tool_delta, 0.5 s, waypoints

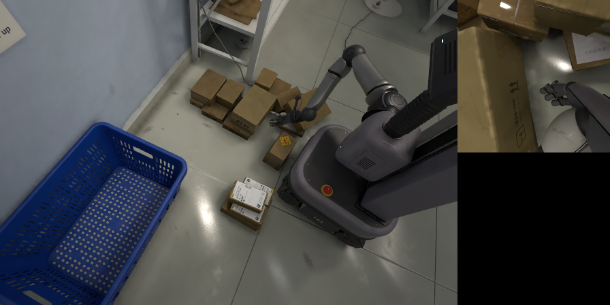R 314 989 716, -97 21 15, 24 94 24, 81, tips 13 -23 96, 18 103 96, 3 103 98, -11 103 94. Base. Camera 1104, 9 89 45, 100 -10 0

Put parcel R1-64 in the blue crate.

R507504508508539529500t500500500i500499500m500500500r500501500
